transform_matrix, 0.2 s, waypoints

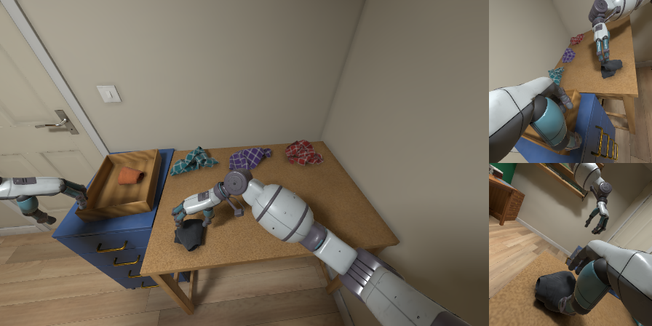R 551 145 887, -1 31 -95, -5 95 31, 69, tips 21 13 153, 30 103 155, 6 103 155. L 565 530 1000, 0 1 -100, -66 75 1, 60, tips 21 -18 153, 30 -98 155, 6 -98 155. Base. Head -6 41. Camera 166 -9 1506, 75 -8 -66, -10 -99 0
right matrix: -0.999 -0.051 -0.015 0.551 -0.053 0.949 0.310 0.145 -0.002 0.310 -0.951 0.887; gripper: 0.069; thumb: 0.021 0.013 0.153; index: 0.030 0.103 0.155; middle: 0.006 0.103 0.155
left matrix: -0.748 -0.663 0.000 0.565 -0.663 0.748 0.007 0.530 -0.005 0.005 -1.000 1.000; gripper: 0.060; thumb: 0.021 -0.018 0.153; index: 0.030 -0.098 0.155; middle: 0.006 -0.098 0.155
base: 0.000 0.000 0.000
head: -0.101 0.720

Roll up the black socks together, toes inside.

right matrix: -0.998 -0.054 -0.022 0.551 -0.058 0.940 0.335 0.138 0.002 0.336 -0.942 0.883; gripper: 0.073; thumb: 0.021 0.011 0.153; index: 0.030 0.105 0.155; middle: 0.006 0.105 0.155
left matrix: -0.773 -0.634 -0.004 0.564 -0.634 0.773 0.013 0.556 -0.005 0.013 -1.000 1.001; gripper: 0.066; thumb: 0.021 -0.013 0.153; index: 0.030 -0.102 0.155; middle: 0.006 -0.103 0.155
